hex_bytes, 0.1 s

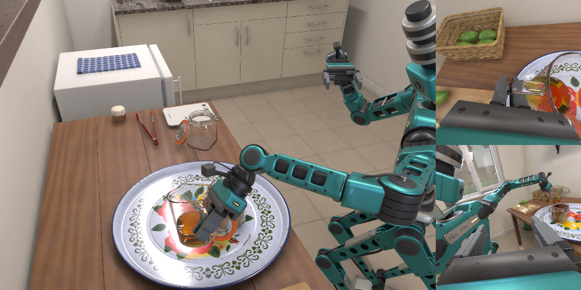R 424 518 1152, -13 7 -99, -99 5 13, 94. L -44 625 582, -60 69 -41, -28 29 91, 13. Camera 821, -1 55 83, 100 1 0

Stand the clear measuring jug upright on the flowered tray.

8008008008008008000007E68828A57FF7EA731FEE
